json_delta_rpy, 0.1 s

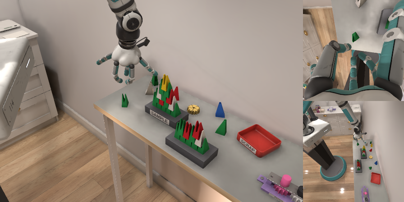R 424 372 149, -9 23 -97, -34 -92 -19, 29, tips 0 -23 147, 111 -36 131, 13 18 146, -13 18 147, -113 -37 129. Base. Camera 352 -503 652, 16 80 -58, 98 -20 -2

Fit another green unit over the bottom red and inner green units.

{"arm": {"position": {"x": -1.8, "y": 3.9, "z": -15.4}}}
